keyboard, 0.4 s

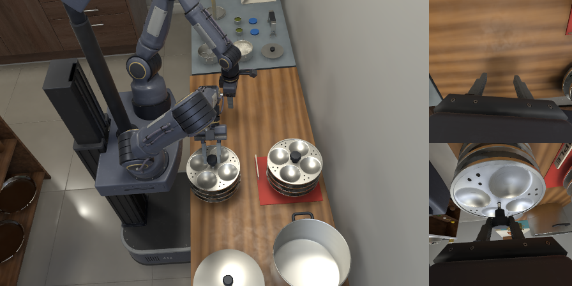R -92 1109 723, 0 72 -70, 100 0 0, 36. L -16 1155 1043, 0 100 0, -16 0 -99, 60. Base. Camera 1276, -6 81 58, 100 7 0

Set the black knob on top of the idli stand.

R> f9 x36
